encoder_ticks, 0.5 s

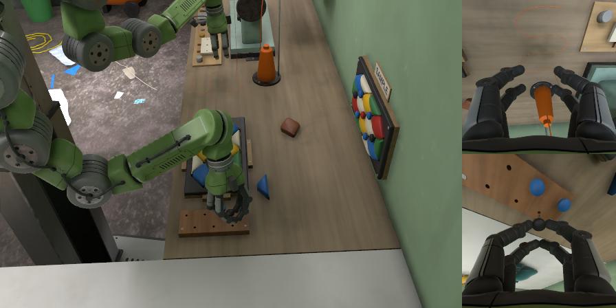R joints -22 0 20 94 113 139 103, 479 -97 855, 16 -18 -97, 75 66 0, 17, tips 18 -16 146, 18 17 146, -18 7 143, -18 -6 143. L joints 58 -12 76 44 134 128 -4, 328 586 929, 6 8 -99, -17 98 7, 46, tips 18 31 146, 18 -31 147, -18 -31 146, -18 31 146. Torso joints 739. Base. Camera 643 -774 1704, -17 72 -68, 98 17 -6
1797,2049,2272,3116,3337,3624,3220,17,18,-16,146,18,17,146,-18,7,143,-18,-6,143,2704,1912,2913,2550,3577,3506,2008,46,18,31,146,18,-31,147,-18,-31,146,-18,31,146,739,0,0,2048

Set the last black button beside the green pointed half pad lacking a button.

1729,2006,2384,3111,3329,3719,2869,2,18,-7,143,18,3,141,-18,2,141,-18,-2,142,2703,1912,2913,2550,3577,3506,2008,46,18,31,146,18,-31,147,-18,-30,146,-18,31,146,739,0,0,2048
